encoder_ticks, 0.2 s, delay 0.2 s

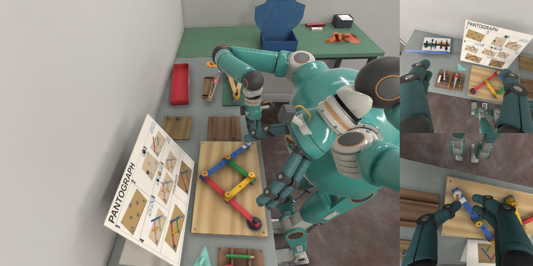R joints 107 49 -61 137 101 -92 12, 290 -49 116, -4 6 -100, -16 99 7, 19, tips 0 -18 144, 12 19 147, -12 18 146. L joints 89 132 -19 116 -59 82 -56, 378 376 435, 68 -2 -74, 3 -100 6, 126, tips 0 75 145, 12 -74 147, -12 -74 147. Torso joints 409. Base. Camera 475 678 809, 2 -73 -68, -100 3 -6
3265,2610,1354,3602,3198,1000,2190,19,0,-18,144,12,19,147,-12,18,146,3061,3554,1830,3368,1373,2978,1415,126,0,75,145,12,-74,147,-12,-74,147,409,0,0,2048

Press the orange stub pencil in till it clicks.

3249,2605,1339,3604,3172,1007,2189,22,0,-21,147,12,19,147,-12,18,147,3059,3553,1831,3366,1372,2978,1414,126,0,75,145,12,-74,147,-12,-74,147,408,0,0,2048
